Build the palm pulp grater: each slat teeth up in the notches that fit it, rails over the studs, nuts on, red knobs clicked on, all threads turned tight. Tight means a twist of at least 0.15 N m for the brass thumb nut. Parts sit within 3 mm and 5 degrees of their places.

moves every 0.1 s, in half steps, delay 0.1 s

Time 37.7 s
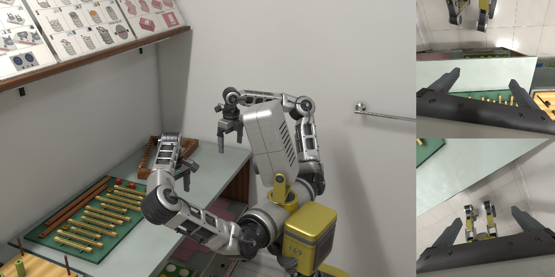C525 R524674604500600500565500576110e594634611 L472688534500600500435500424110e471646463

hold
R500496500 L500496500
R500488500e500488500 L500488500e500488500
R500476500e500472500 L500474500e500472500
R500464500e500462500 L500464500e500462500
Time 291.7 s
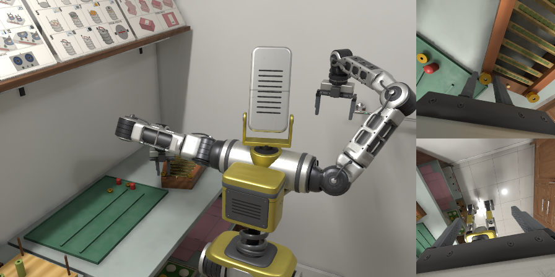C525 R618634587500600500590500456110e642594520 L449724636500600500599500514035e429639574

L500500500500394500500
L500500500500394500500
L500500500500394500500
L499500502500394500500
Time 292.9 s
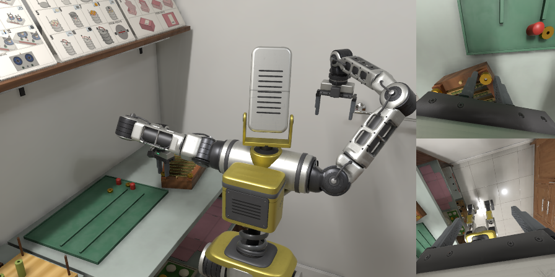C525 R618634587500600500590500456110e642594520 L449724636500600500418500557035e429638574

L500500500500394500500
L500500500500394500500
L500500500500394500500
L500500500500394500500
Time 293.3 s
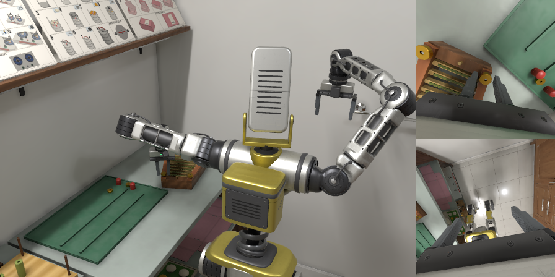C525 R618634587500600500590500456110e642594520 L449724636500600500402500481035e430637575

L500500500500396500500
L500500500500396500500e498504496
L500500500500394500500
L502500501500394500500
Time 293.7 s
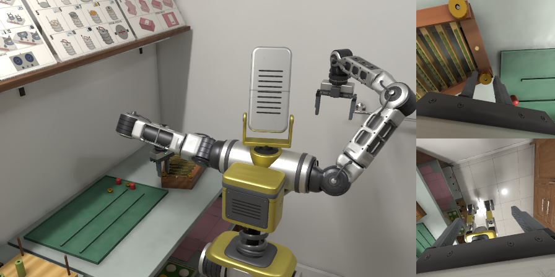C525 R618634587500600500590500456110e642594520 L449724636500600500453500412035e430637575

L500500500500402500500
L500500500502440501500
L500500500502478501500
hold
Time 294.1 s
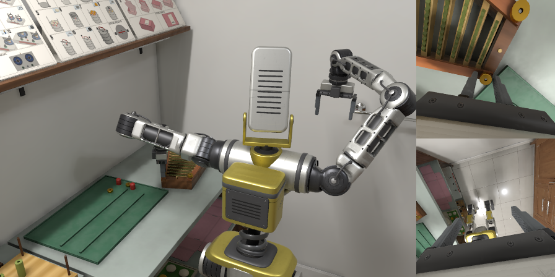C525 R618634587500600500590500456110e642594520 L449724636500600500508500400035e430636575

L500500500500500500465
hold
hold
hold
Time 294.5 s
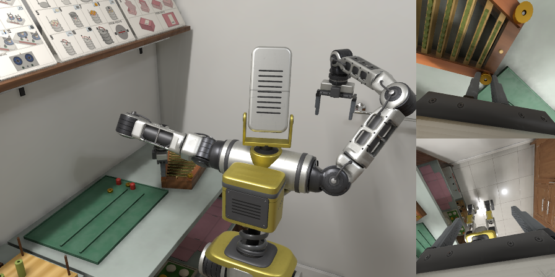C525 R618634587500600500590500456110e642594520 L449724636500600500509500400023e430636575

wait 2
L500500500500544500504
L500500500500588500500
L500500500500602500500
L500500500500602500500
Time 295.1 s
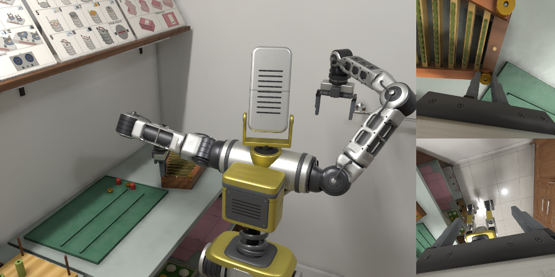C525 R618634587500600500590500456110e642594520 L449724636500600500468500405023e430636575

L500500500500604500500
L500500500500604500500
L500500500500602500500
L500500500499602502500
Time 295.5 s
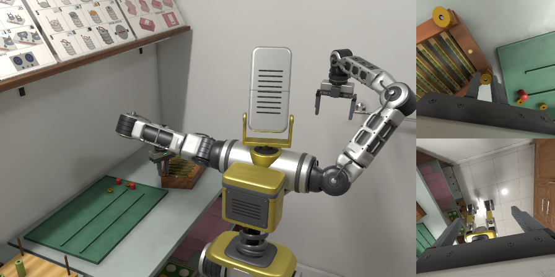C525 R618634587500600500590500456110e642594520 L449724636500600500415500447023e430637574

L500500500499604502500
L500500500500604500500
L500500500500604500500
L500500500500604500500e496512495
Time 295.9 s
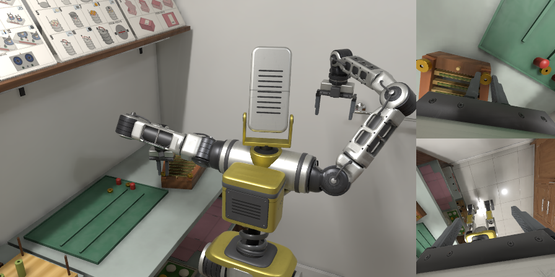C525 R618634587500600500590500456110e642594520 L449724636500600500402500522023e430637574

L500500500500604500500
L500500500500606500500
L500500500499606502504
L500500500500598500500
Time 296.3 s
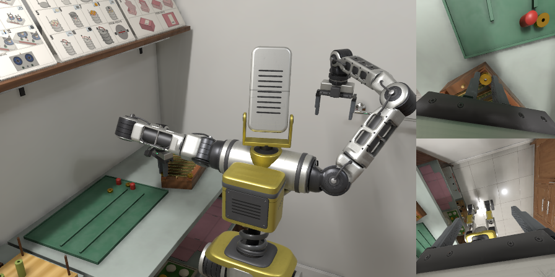C525 R618634587500600500590500456110e642594520 L449724636500600500446500584025e429639574

L500500500500560500500
L500500500500522500504
hold
hold
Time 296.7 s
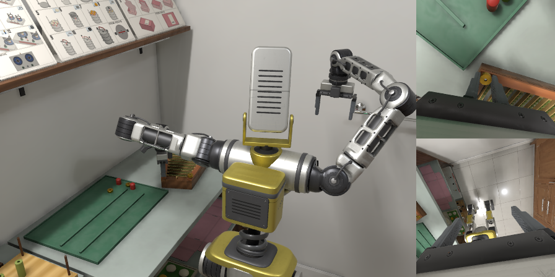C525 R618634587500600500590500456110e642594520 L449724636500600500489500599024e429639574

hold
L500500500
hold
hold
L500500500500500500510
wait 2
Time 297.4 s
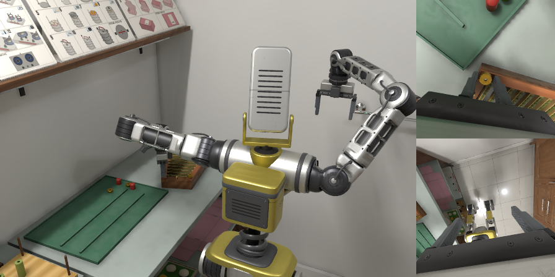C525 R618634587500600500590500456110e642594520 L449724636500600500489500599034e429639574

hold
L500492500
L500482500
L489472498500502500504
L467464497500506500500
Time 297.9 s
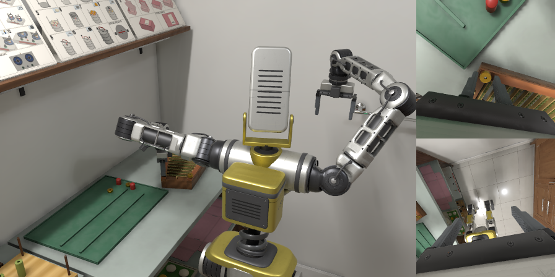C525 R618634587500600500590500456110e642594520 L448721636500600500490500599034e429638573

L440468495500522500500
L415480491500544500500
L404492489500560500500
L404498489500566500500
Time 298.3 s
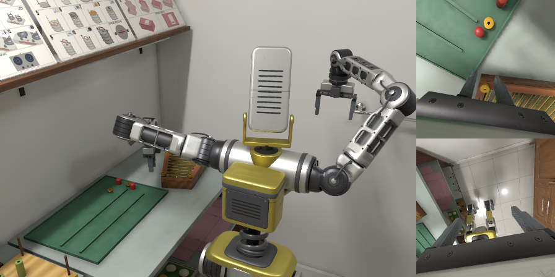C525 R618634587500600500590500456110e642594520 L431716634500600500519500598038e428635567

L406508490500566500500
L407522491500564500500
L422536493502552501500
L448546494502532501500
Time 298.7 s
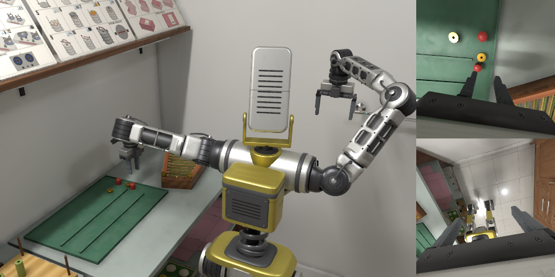C525 R618634587500600500590500456110e642594520 L412720632501600500560500580038e428638567

L472544497499516502500
L488532497499506502500
L498518499
L500506500
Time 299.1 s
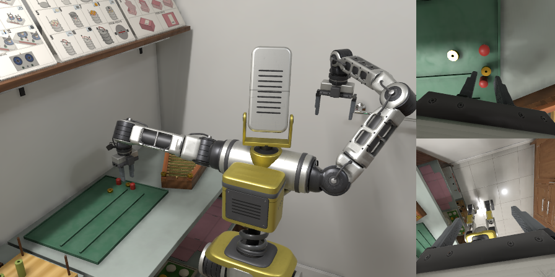C525 R618634587500600500590500456110e642594520 L408727632500600500566500575038e428641570

hold
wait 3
L499510502
L499520502
L499528502
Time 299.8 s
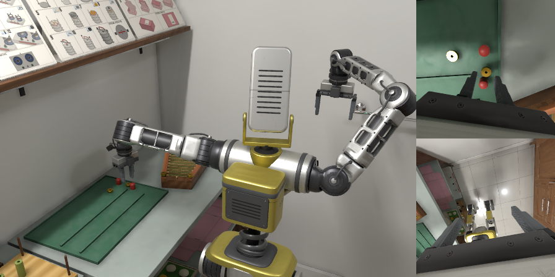C525 R618634587500600500590500456110e642594520 L408729632500600500566500575038e428642571

L499530502
L500526500
L500520500
hold
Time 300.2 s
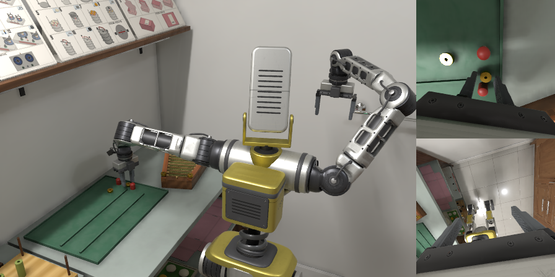C525 R618634587500600500590500456110e642594520 L408735632500600500566500575038e428644573

hold
L500500500500500500462
hold
hold
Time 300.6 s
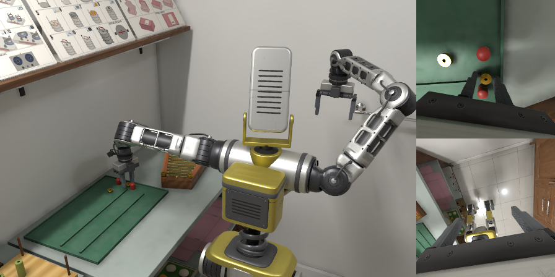C525 R618634587500600500590500456110e642594520 L408735632500600500566500575024e428644574

hold
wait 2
L500488500
L500474500
L500458500500498500500
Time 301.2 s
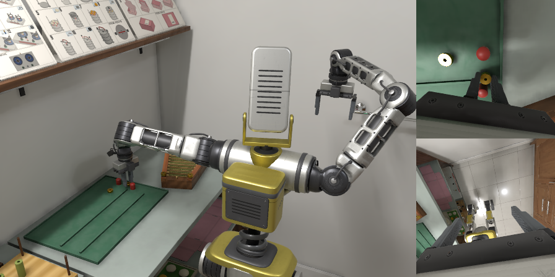C525 R618634587500600500590500456110e642594520 L408734632500600500566500575023e428643573

L502446501500492500500
L505442503500468500500
L509446505500446500500
L514454508500438500500
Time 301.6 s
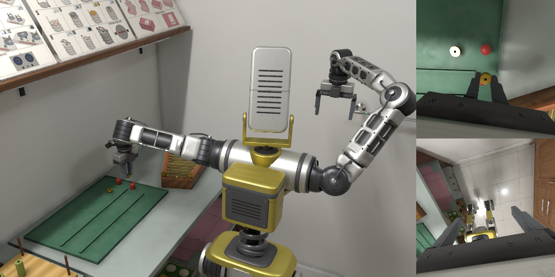C525 R618634587500600500590500456110e642594520 L409722633500600500552500585023e428640569

L521464512500440500500
L531478519500454500500
L537490524500470500500
L532498521500484500500
